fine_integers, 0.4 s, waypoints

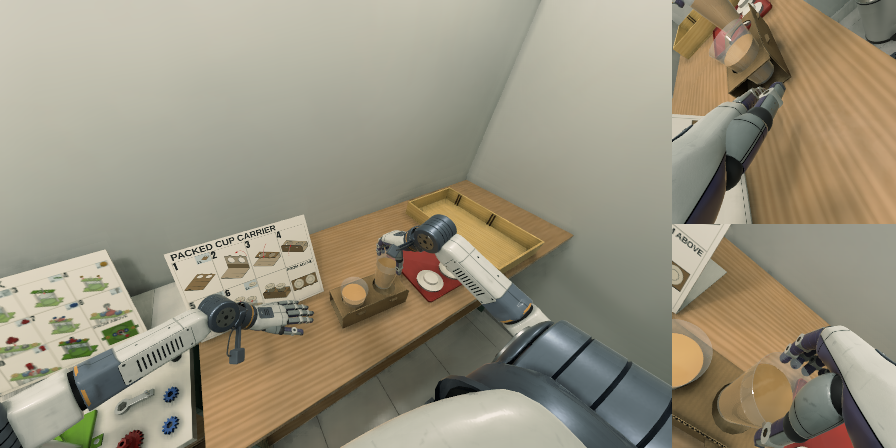R 455 -404 1055, -1 -1 -100, 100 0 -1, 75, tips 14 1 126, 21 90 126, 4 92 126, -12 89 122, -28 91 109. L 458 -27 925, 0 0 -100, 3 100 0, 30, tips 55 -104 75, 27 -143 97, 4 -153 102, -18 -145 98, -40 -123 85. Base. Camera 125 -39 1605, 67 -36 -65, -47 -88 0
45464,-40424,105533,-22252,-22150,153,7537,1432,59,12588,2103,9010,12627,425,9182,12561,-1202,8927,12166,-2796,9117,10857,45765,-2740,92538,-417,-31408,26,2953,5531,-10377,7451,2668,-14322,9710,414,-15338,10212,-1763,-14475,9751,-4029,-12264,8536,0,0,0

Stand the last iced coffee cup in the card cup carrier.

45401,-40316,104904,-22187,-22228,80,6033,1455,712,12680,2052,8257,12674,430,9085,12555,-1209,8986,12166,-2728,9207,10868,45748,-2766,92536,-416,-31411,24,2943,5592,-10328,7536,2675,-14319,9715,421,-15342,10208,-1751,-14453,9776,-4037,-12274,8523,1,-1,0
